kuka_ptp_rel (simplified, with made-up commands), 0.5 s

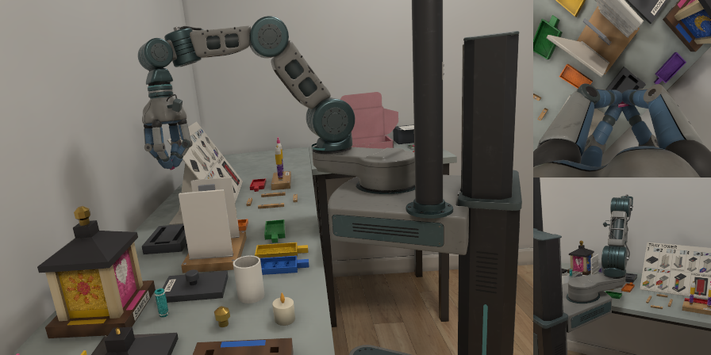R joints 16 -50 25 75 -27 78 43, 539 245 235, -4 9 -100, 95 32 -1, 5, tips 0 -12 155, 12 0 157, 0 12 156, -12 0 156. Torso joints 574. Base. Camera -180 995 431, 49 -83 -25, -87 -48 -11

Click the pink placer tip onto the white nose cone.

PTP_REL {A1 10.99, A2 -6.04, A3 -10.33, A4 11.86, A5 21.12, A6 0.73, A7 3.92}
GRIP(0.0)
